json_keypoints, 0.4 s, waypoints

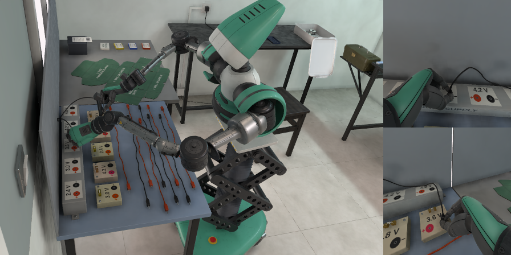R 584 -266 43, 39 46 -80, 77 -63 2, 0, tips 19 38 124, 16 58 125, 6 45 63, -10 43 56, -22 42 51. L 713 -8 86, 22 -57 -79, -94 -35 0, 0, tips 18 -38 124, 16 -58 125, 7 -45 62, -10 -43 56, -22 -42 51. Base. Camera 677 1140 972, -29 -76 -58, -95 28 12
{"right": {"points": [536.5, -321.2, 138.2, 576.0, -259.7, 42.5, 591.5, -272.4, 42.8], "thumb": [19.1, 38.3, 123.8], "index": [15.8, 58.0, 125.3], "middle": [6.5, 44.9, 63.0], "ring": [-9.7, 43.1, 56.0], "little": [-21.8, 42.1, 51.3]}, "left": {"points": [687.0, 61.0, 180.8, 703.7, -11.4, 86.0, 722.5, -4.4, 86.1], "thumb": [17.8, -37.7, 123.6], "index": [16.3, -57.7, 124.8], "middle": [6.6, -44.9, 62.5], "ring": [-9.9, -43.0, 55.9], "little": [-21.8, -42.2, 50.7]}, "base": [0.0, 0.0, 0.000]}

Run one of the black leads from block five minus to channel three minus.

{"right": {"points": [538.9, -320.5, 140.2, 577.4, -258.8, 44.1, 592.8, -271.5, 44.3], "thumb": [20.1, 72.0, 106.1], "index": [23.8, 22.4, 105.4], "middle": [6.4, 44.9, 62.9], "ring": [-9.8, 43.3, 55.6], "little": [-21.4, 42.2, 51.4]}, "left": {"points": [689.5, 60.0, 182.3, 704.8, -11.4, 86.6, 723.5, -4.4, 86.5], "thumb": [20.0, -70.5, 106.0], "index": [23.2, -23.9, 105.9], "middle": [6.5, -44.9, 62.4], "ring": [-10.0, -43.3, 56.6], "little": [-21.4, -42.2, 50.6]}, "base": [0.0, 0.1, 0.000]}
